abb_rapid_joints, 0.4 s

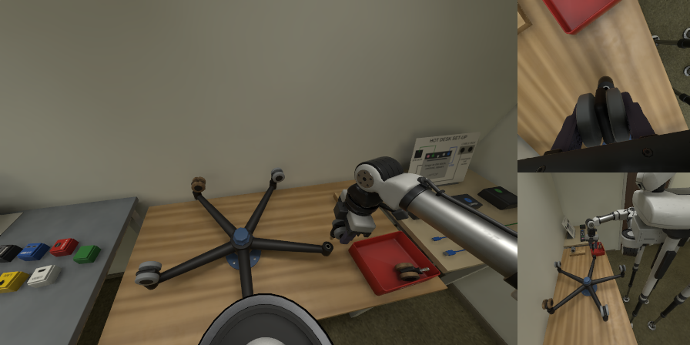R joints 102 106 -83 129 107 -85 118, 537 -211 939, 0 0 -100, -100 2 0, 44. Torso joints 600. Base. Camera 254 8 1400, 75 7 -66, 9 -100 0
MoveAbsJ [102.3,106.4,-83.5,129.1,106.8,-84.6,118.3], vmax, fine, tool0;
g_MoveTo 43.6;
Set_torso [600.5];
Set_base [0.0,0.0,0.0];

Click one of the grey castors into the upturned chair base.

MoveAbsJ [102.0,105.0,-85.9,129.5,104.5,-83.5,118.7], vmax, fine, tool0;
g_MoveTo 33.7;
Set_base [0.0,-0.1,0.0];
